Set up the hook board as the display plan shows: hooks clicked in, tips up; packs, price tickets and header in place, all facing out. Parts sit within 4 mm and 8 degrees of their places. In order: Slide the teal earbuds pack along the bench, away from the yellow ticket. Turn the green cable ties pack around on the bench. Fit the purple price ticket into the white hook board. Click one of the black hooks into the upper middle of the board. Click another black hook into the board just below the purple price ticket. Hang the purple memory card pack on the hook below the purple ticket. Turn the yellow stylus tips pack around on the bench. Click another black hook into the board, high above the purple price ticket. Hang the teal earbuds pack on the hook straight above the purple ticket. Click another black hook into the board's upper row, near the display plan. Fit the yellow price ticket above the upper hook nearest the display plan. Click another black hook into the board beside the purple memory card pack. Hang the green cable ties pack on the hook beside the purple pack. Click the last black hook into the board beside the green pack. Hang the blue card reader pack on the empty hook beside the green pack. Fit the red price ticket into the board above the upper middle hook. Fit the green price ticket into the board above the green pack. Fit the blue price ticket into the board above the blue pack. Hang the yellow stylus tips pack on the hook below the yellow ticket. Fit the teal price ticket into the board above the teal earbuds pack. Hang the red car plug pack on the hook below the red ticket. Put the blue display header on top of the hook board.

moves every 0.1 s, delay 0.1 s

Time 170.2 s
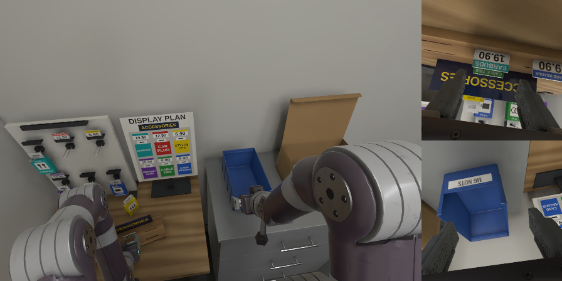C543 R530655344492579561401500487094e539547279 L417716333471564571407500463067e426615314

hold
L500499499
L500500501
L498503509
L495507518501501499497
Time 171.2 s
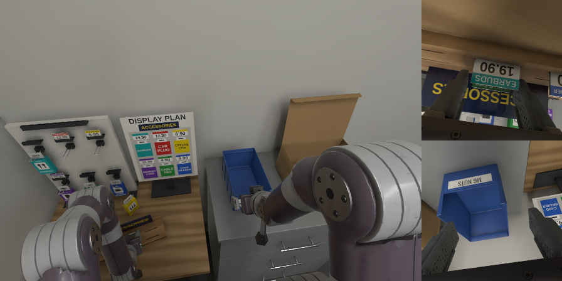C543 R530655344492579561401500487094e539547279 L414722343471563572407500463060e426619315

L499500501500500500497
hold
L501499499500500500497
hold
L501499499500500500497
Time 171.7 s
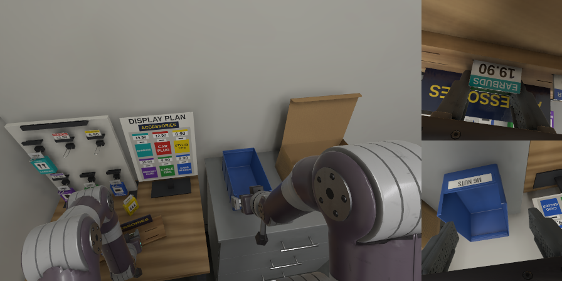C543 R530655344492579561401500487094e539547279 L413723344471564572407500463051e425619316

hold
L500499499500500500497
hold
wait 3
L500490499
L500480499
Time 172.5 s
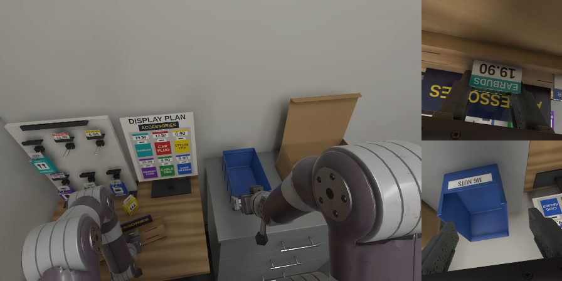C543 R530655344492579561401500487094e539547279 L414722344471564572407500463049e425619316

L499473500500502500500
L497469502500503500500
L491460506500505500500
L483454512500507500500
L472456519499506499500
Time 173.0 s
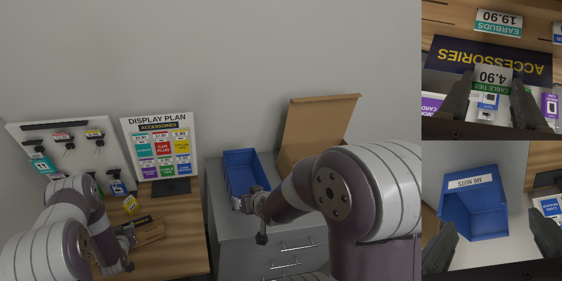C543 R530655344492579561401500487094e539547279 L411706345475564573405500468049e422604313

L462462525499505499500
L457466528500504499500
L457468530500504500500
L458470532500503500500
L459472535500503500500
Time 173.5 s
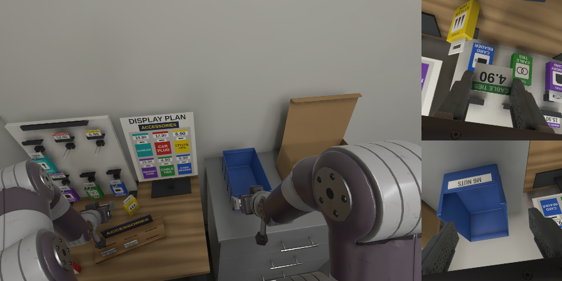C543 R530655344492579561401500487094e539547280 L391687359482565574403501476049e411584304

L460474538500504500500
L461476541501504501500
L463480542501504501500
L467483541501504501500
L475487533501503501500
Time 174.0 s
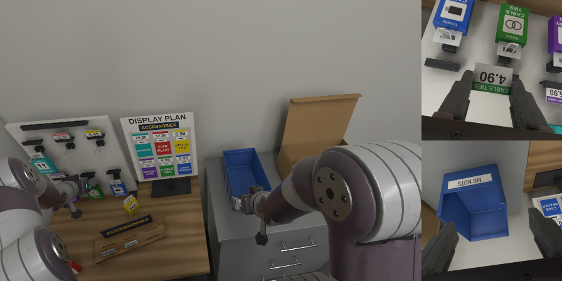C543 R530655344492579561401500487094e539547279 L371675380487565575401500483049e404582304

L483491524
L493494512501501500500
L499497504
hold
hold
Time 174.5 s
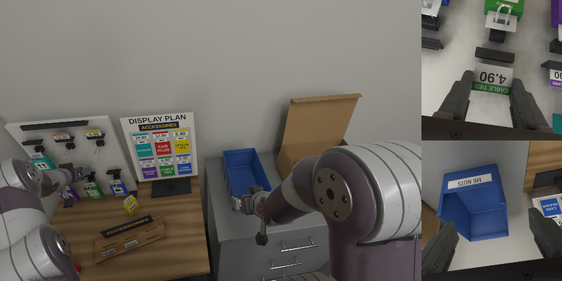C543 R530655344492579561401500487094e539547279 L364672389489564576401500486049e401586307

hold
L501499499
L501500502
L500503507
L500505508499500500500
L500505505
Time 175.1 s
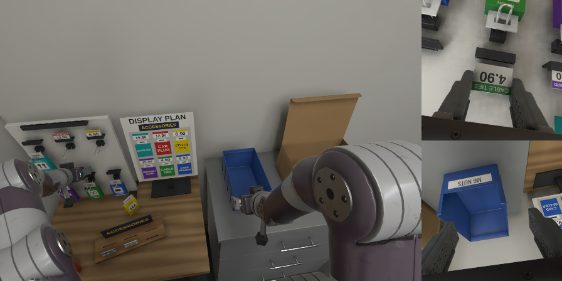C543 R530655344492579561401500487094e539547279 L364673391489564576401500486049e401588308

L501504502
L501506500
L501506499501502501500
L501505499501504500500
L501504499500505500500
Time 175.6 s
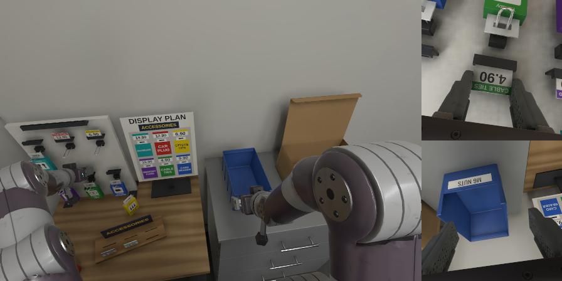C543 R530655344492579561401500487094e539547279 L364677392490564576401499487049e400591310

hold
hold
hold
L501499499500501500517
L501499499
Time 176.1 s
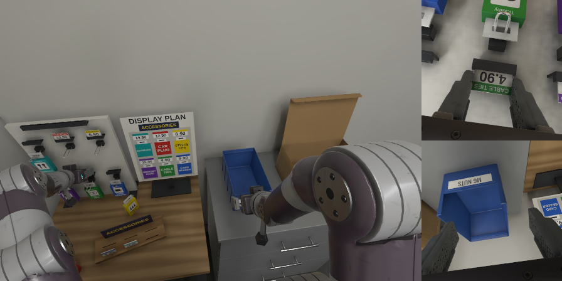C543 R530655344492579561401500487094e539547279 L364678392493564576400499491049e399593310

L501499499500500500500
hold
L502497498
L502491490
L504486480
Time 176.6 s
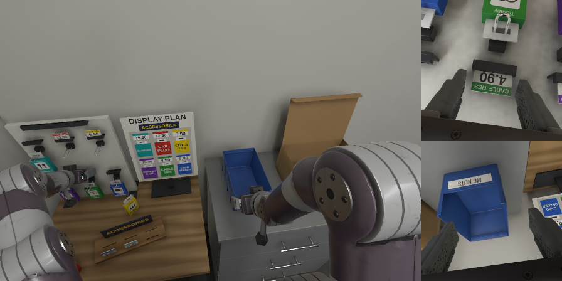C543 R530655344492579561401500487094e539547279 L364678392493565576400500491067e399593310

L510492469500499500500
L517505461500497500500
L522518456500495500500
L525525454500495500500
L527529453500495500500
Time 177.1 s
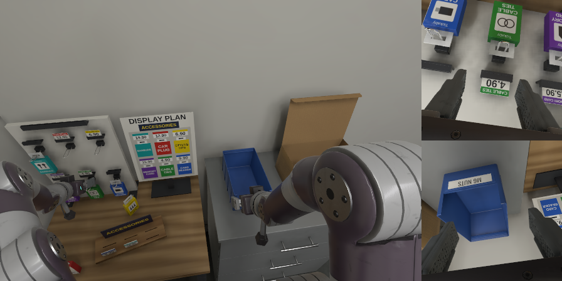C543 R530655344492579561401500487094e539547279 L369678376490564576401500487067e401584304

L527530453500494500500
L526530453500494500500
L526529453500494500500
L526529453500494500500
L526529453500495499500
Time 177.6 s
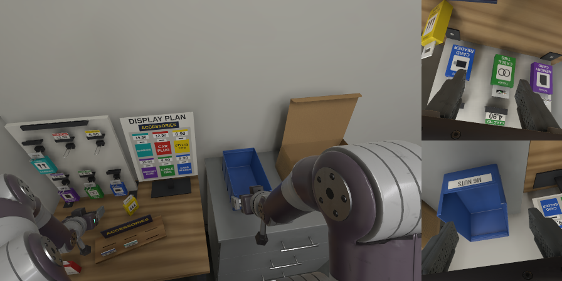C543 R530655344492579561401500487094e539547279 L383694352482564575403500477067e401590300

L526529454501495499500e491533496
L526529454501494500500
L526528455500494500500
L524526458500495500500
L520521466500496500500
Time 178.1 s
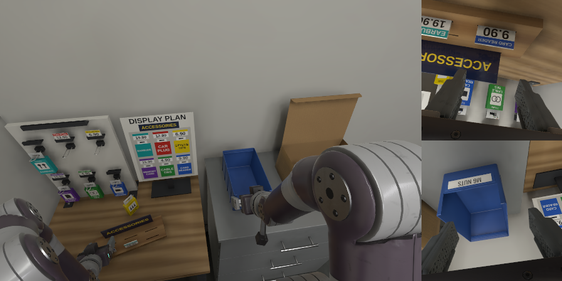C543 R530655344492579561401500487094e539547280 L396710328475564573406500467067e397607297

L514515475500497500500
L507507487
L503502496
hold
hold
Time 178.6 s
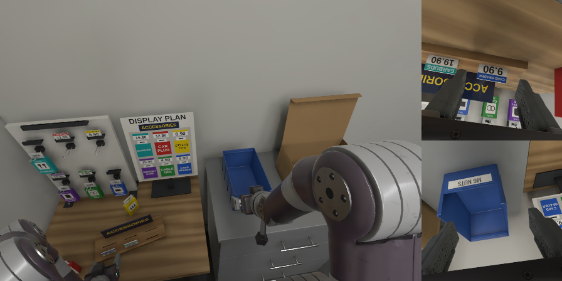C543 R530655344492579561401500487094e539547280 L401717317472564572407500463067e396618292

L496504508
L491510516500500501497
L490512520
L491510519500499500497
L494507515
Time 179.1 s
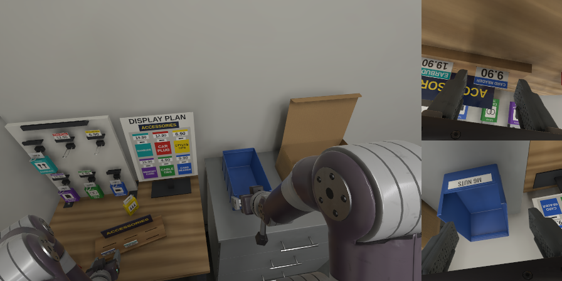C543 R530655344492579561401500487094e539547280 L399721323471563572407500463064e398620296

L496504510499500500497
hold
L500499501500500500497
hold
L500499499500500500497
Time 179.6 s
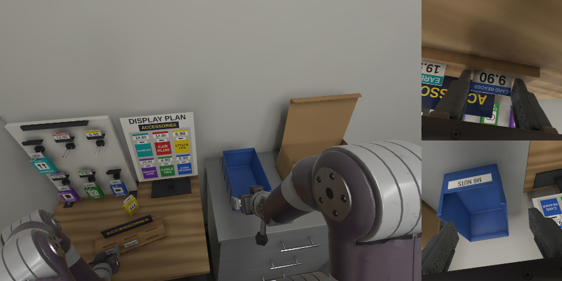C543 R530655344492579561401500487094e539547280 L397723328471564571407500463054e400620299

hold
L500499500500500501497
L501499500
L501499499500500500497
hold
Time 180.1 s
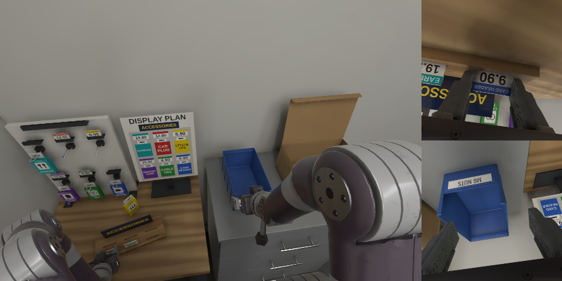C543 R530655344492579561401500487094e539547280 L397723328471564571407499462050e400621300

hold
hold
L501490500
L500480501
L500472507501502500500
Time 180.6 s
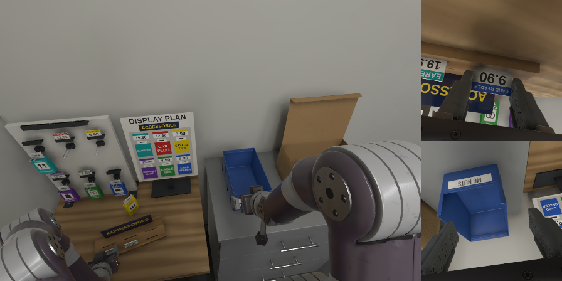C543 R530655344492579561401500487094e539547280 L397721328471564571407500462049e400619299

L499469516501503501500
L498463529501505501500
L497457539501507501500
L496456547501508500500
L496460551500509500500
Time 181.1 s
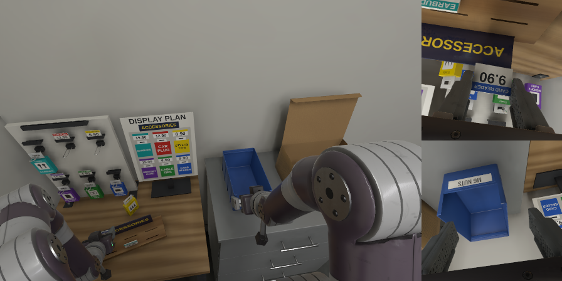C543 R530655344492579561401500487094e539547280 L395702341476563574405499470049e404600303

L495465554500508500500
L495468556499508499500
L495470557499506499500
L494469557499504500500
L495470556500503500500
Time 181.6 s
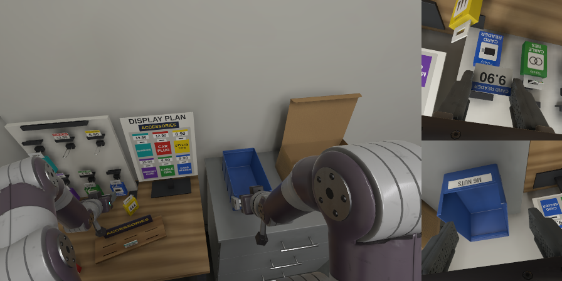C543 R530655344492579561401500487094e539547280 L393685371486564576402500483049e412583307

L496471552500502500500
L497476542500502500500
L498483529
L499491515
hold
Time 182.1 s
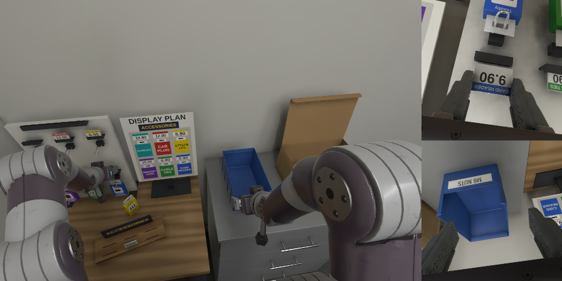C543 R530655344492579561401500487094e539547279 L391673393489564576401500486049e416580311

hold
hold
hold
L500502504
L500505508
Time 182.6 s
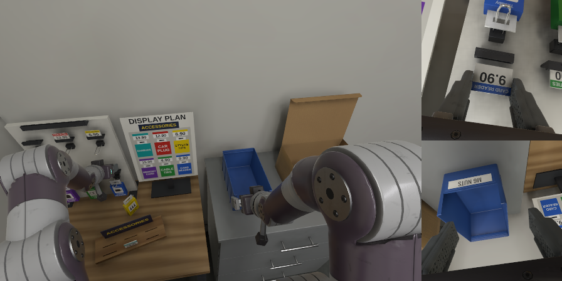C543 R530655344492579561401500487094e539547279 L391673393489564576401500486049e416581312

L500506507
L501505503500500499500
L501504500
L501506499500501500500
L500506499500503501500
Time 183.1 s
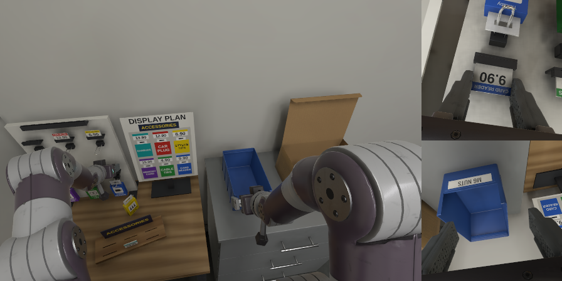C543 R530655344492579561401500487094e539547279 L391676396490565576401501486049e416584314

L500505499500505500500
L501503499500504500500
hold
L501500499
hold
L501499499500501500517
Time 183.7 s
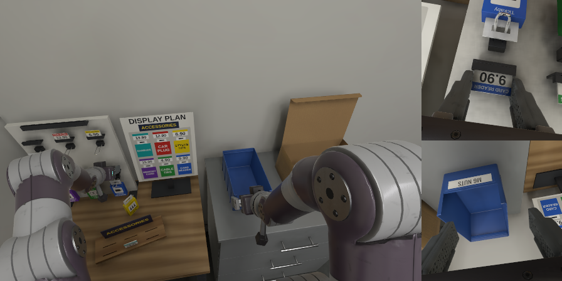C543 R530655344492579561401500487094e539547279 L391678396493565576400500491049e414586315

hold
hold
hold
L501498497
L502491488500499500500
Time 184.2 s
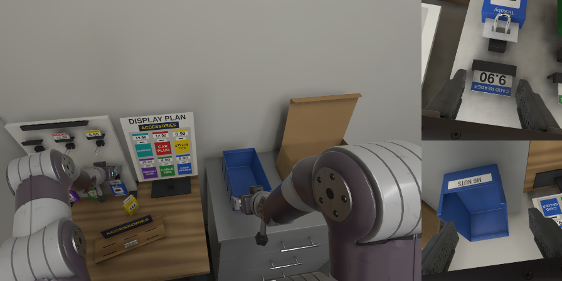C543 R530655344492579561401500487094e539547279 L391678396494565576400500491066e414586314

L504486479499497499508
L510494476497490498500
L515508477494482497500
L518518480492478496500
L518521483492477495500
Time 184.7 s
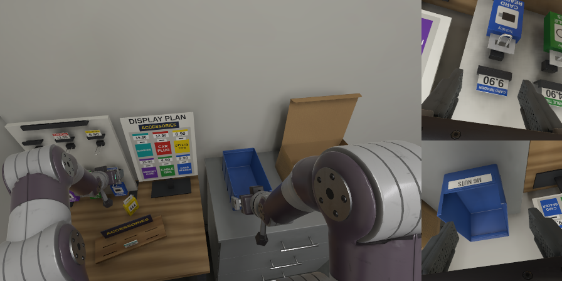C543 R530655344492579561401500487094e539547280 L395678386483569570404503474074e419580312

L518522484492477496500
L517521484492478496500
L517521483492478496500
L517521482493478496500
L518522482493477496500
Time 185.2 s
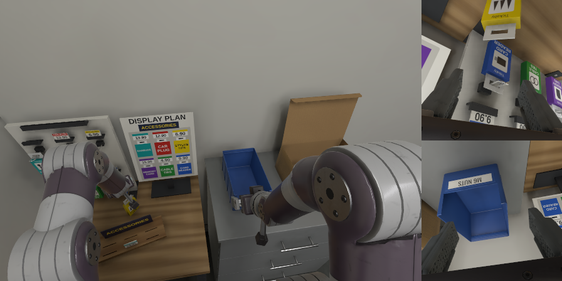C543 R530655344492579561401500487094e539547279 L404690378465579549422504438074e431582317

L518521483492478496500
L516518485493481496500
L512513488495485497500
L506507492
L502502496499497499500
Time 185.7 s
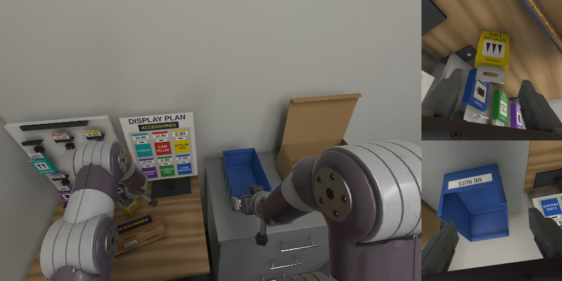C543 R530655344492579561401500487094e539547279 L412699371457586527446500416074e440588324

hold
hold
L497509503
L494519507501499500500
L491524508
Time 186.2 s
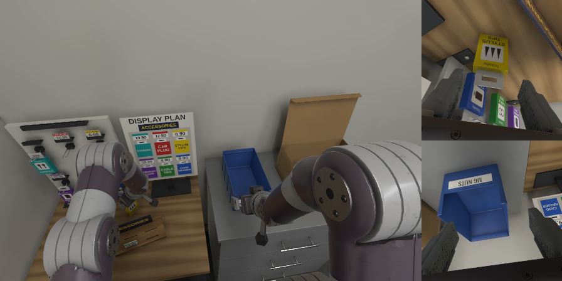C543 R530655344492579561401500487094e539547279 L411702372458587526447500415074e440589325

L490522508500500500497
L491518506
L492513504
L495509502501500500497
L497505501
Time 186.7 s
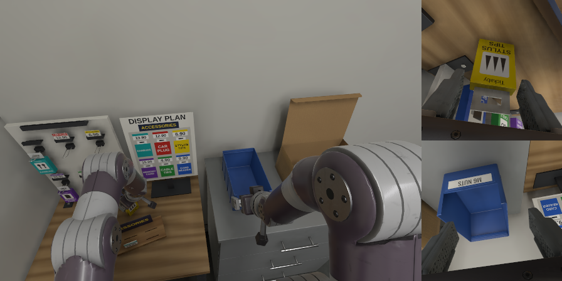C543 R530655344492579561401500487094e539547279 L407712375457587526448500415068e437601328

L499501500501500500497
hold
L501499499500500500497
hold
L500499499500500500497
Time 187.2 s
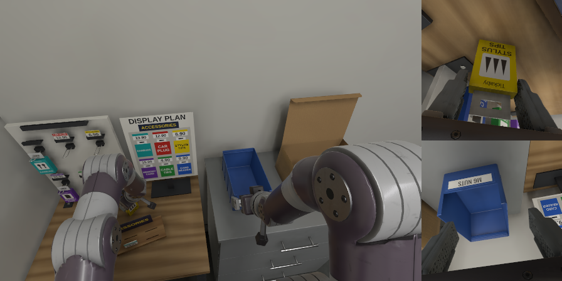C543 R530655344492579561401500487094e539547279 L406713376458587526448500415062e436602329

hold
L500499499500500500497
hold
L500499499500500500497
hold
hold
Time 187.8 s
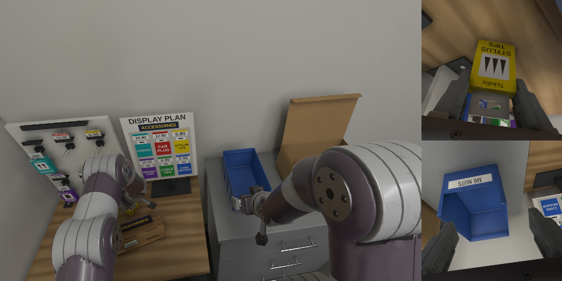C543 R530655344492579561401500487094e539547279 L406713376458587526448500415055e436602329

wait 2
L501499499500500500497
L500497499
L500487499501502501500
L498474499502504501500
L496463498503509502500
L493457497505515503500
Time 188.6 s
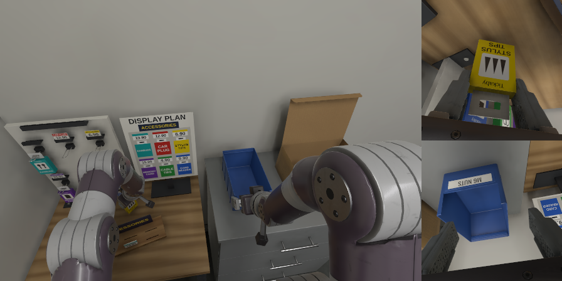C543 R530655344492579561401500487094e539547279 L406706376458586529444501417055e436598327

L492456497506518503500
L492457497506519503500
L494463498506518501500
L497470498506517498500
L497473498506515497500e487483476
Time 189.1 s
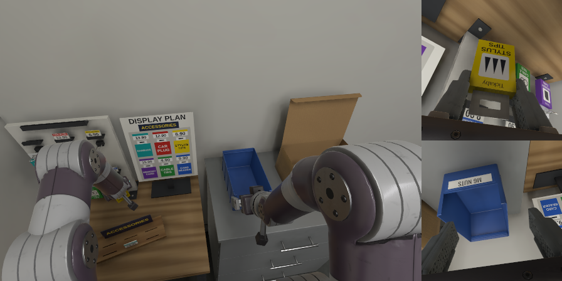C543 R530655344492579561401500487094e539547279 L402685375467580551421506439055e431580315

L497474497505514499500e489483480
L495471497502512503500
L493465498499511507500
L489457500493513509500
L484452501486515509500
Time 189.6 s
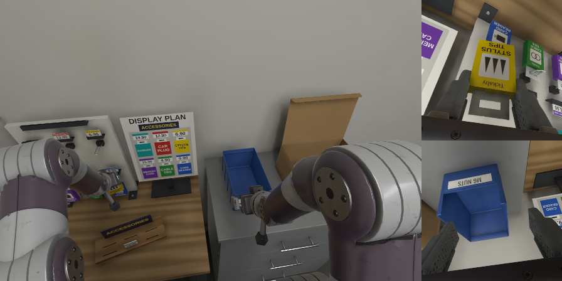C543 R530655344492579561401500487094e539547279 L400670374477577560409504459055e427569304

Re500500501 L485456503486515505500e499483483
L490464506490514499500
L495472508495512494500
L497479506498509494500
L499487503500506495500
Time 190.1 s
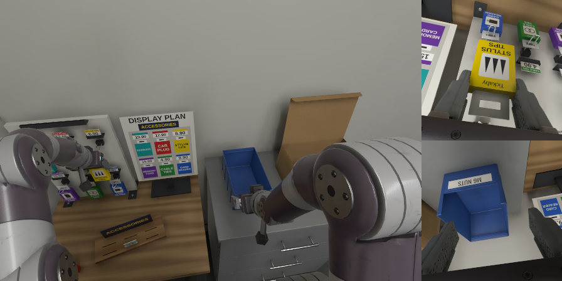C543 R530654344492579561401500487094e539546280 L394650376488586550402497482055e426561297

hold
hold
hold
L500496506
L500494512
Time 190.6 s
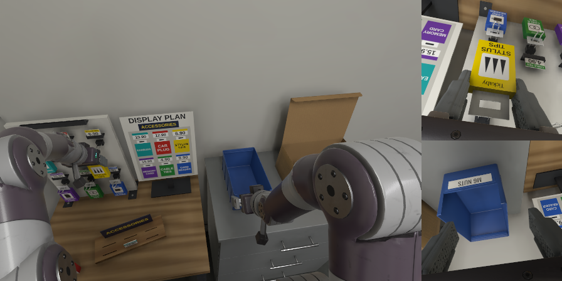C543 R530654344492579561401500487094e539546280 L394648377493586550401500486055e424561296

L499496516
L498500516
L498502517
L498503518500500501500
L498501516
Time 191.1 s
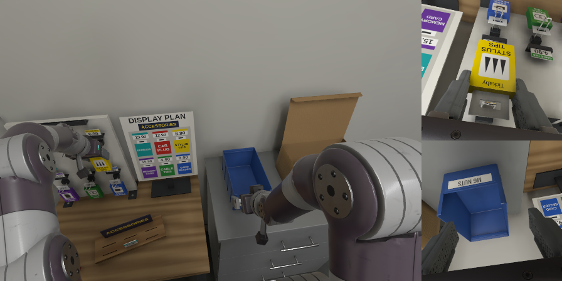C543 R530654344492579561401500487094e539546280 L393648386493586550401500486055e423564302

L499500513
L499500509
L500500504
L500499501
hold
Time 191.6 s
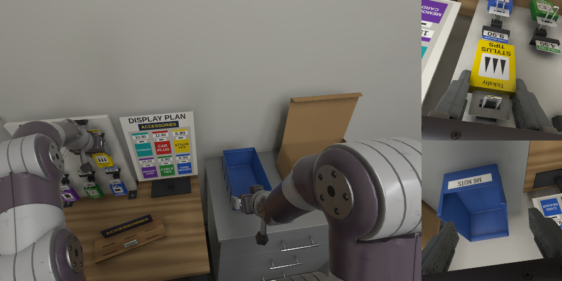C543 R530654344492579561401500487094e539546279 L392649391492586550401499486055e422569306

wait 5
L500498499500500500519
hold
hold
L501499499
L501493495
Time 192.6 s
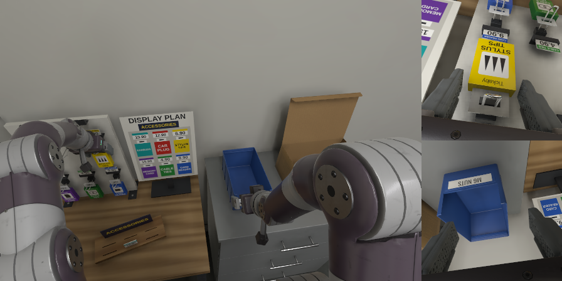C543 R530654344492579561401500487094e539546279 L392648392492586550401500486074e422569306

L502482489
L504475480500498503497
L506477472500495506500
L510493465503492507497
L514515459508490506500
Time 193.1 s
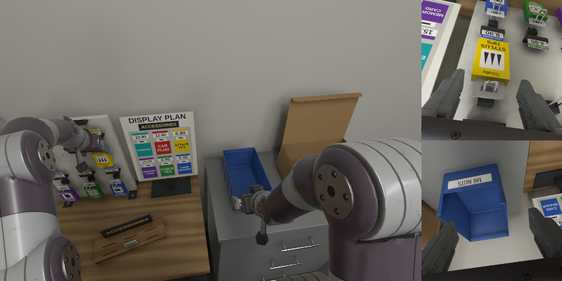C543 R530654344492579561401500487094e539546279 L393641384487586550402496482071e426560299

L517534456511491504500
L519544459513494503500e506502492
Re500500500 L519548463514496502500e501513503
L519550465514497501500
L517550465513497501500
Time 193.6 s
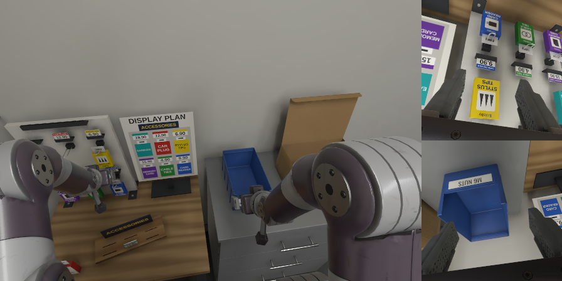C543 R530655344492579561401500487094e539546280 L401658364474573563405494468068e431559292

L518550465512498501500
L518550465510498501500
L518550465508498501500
L518550465506499501500
L519551464
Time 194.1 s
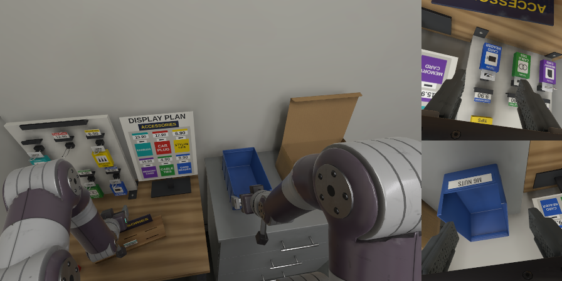C543 R530654344492579561401500487094e539546280 L410685346470560574407499463068e428582302

L519551464
L518551465501500500500
Re500500501 L516545468e512556496
L513534475
L508520484
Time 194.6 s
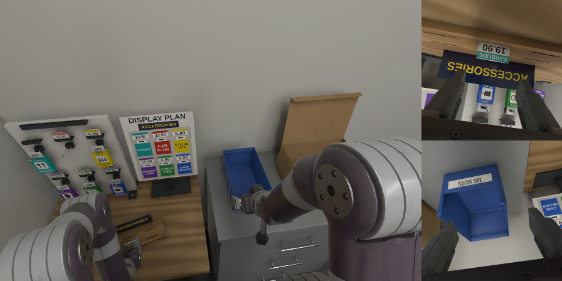C543 R530654344492579561401500487094e539546280 L419712328469557576407500463068e430614306

L504509492
hold
L500499500
hold
L498501506
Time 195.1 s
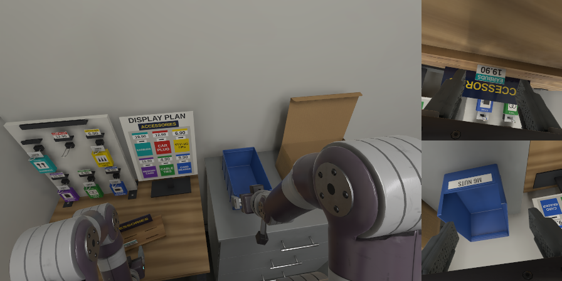C543 R530654344492579561401500487094e539545280 L421717324470557576407500463068e432621305

L494505515500499501500
L491507521500499500497
L491508522
L492507518500500500497
L495504513
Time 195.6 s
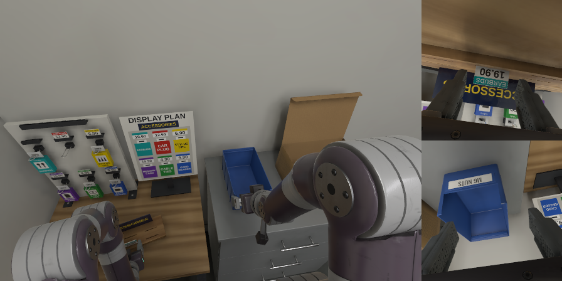C543 R530654344492579561401500487094e539545280 L418720332469557576407500462065e430622306

L497502507500500500497
hold
L500500500500500500497
hold
L500499499500500500497
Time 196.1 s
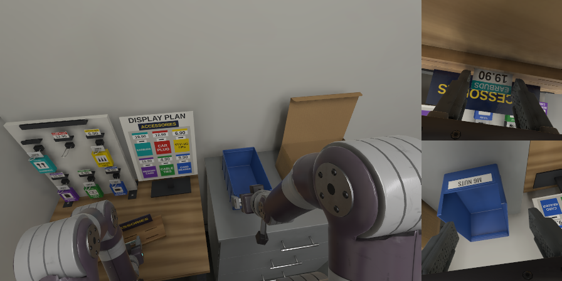C543 R530654344492579561401500487094e539545280 L416721336469557576407500462056e430622307

hold
L501499499500500500497
hold
L500499499500500500497
hold
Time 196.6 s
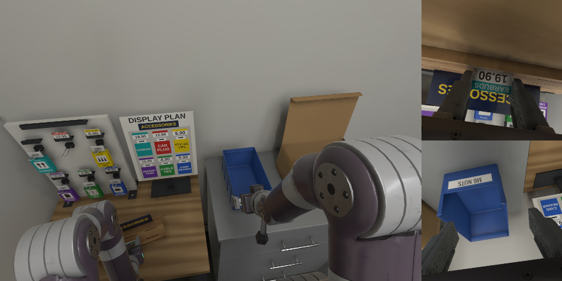C543 R530654344492579561401500487094e539545280 L417721336469557576407500462050e430622307

hold
hold
L501490499
L500480500
L495473504501501500500
